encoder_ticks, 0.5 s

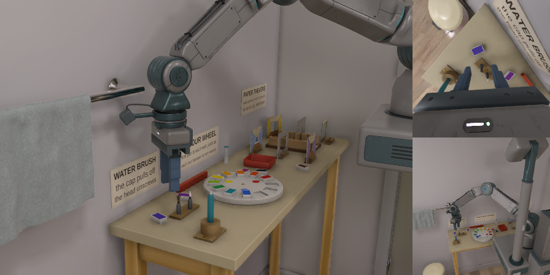R joints -33 62 23 73 -27 50 11, 503 449 82, 1 0 -100, 78 -63 1, 43. Torso joints 491. Base. Camera 32 1188 402, 45 -86 -25, -88 -47 1
1677,2752,2310,2878,1739,2622,2172,43,491,0,0,2048

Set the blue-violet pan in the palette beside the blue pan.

1670,2784,2317,2832,1731,2641,2128,43,491,0,0,2047
